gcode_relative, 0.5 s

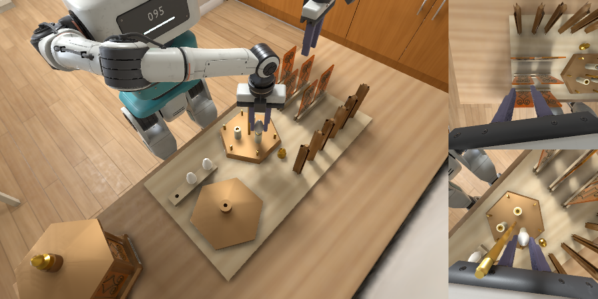R 444 95 125, 0 0 -100, 75 66 0, 31. L 373 405 211, 0 0 -100, 18 -98 0, 40. Base. Camera 763 -265 781, -43 29 -85, 66 75 -8

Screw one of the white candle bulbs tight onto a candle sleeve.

T1 G91 G1 X0.3 Y0.8 Z0.1 A0.1 B0.2 C11.4 S40.6
